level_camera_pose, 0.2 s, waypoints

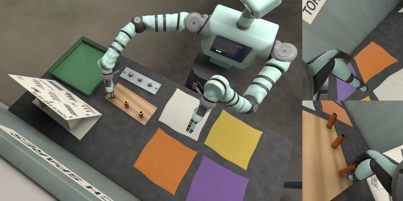R -220 967 497, 0 100 0, 0 0 -100, 17, tips 13 24 104, 18 54 105, 4 55 105. L 205 761 255, 0 100 0, 47 0 88, 81, tips 13 10 103, 18 -89 104, 3 -89 105. Base. Camera 1028, 2 91 42, 100 -2 0
R445742374500600500500500400017t500500500i500500500m500500500 L551690314500600500547500588081t500500500i500500500m500500500 B500500500

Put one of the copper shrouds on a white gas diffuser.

R445732375500600500500500400002t501512497i500494498m500495498
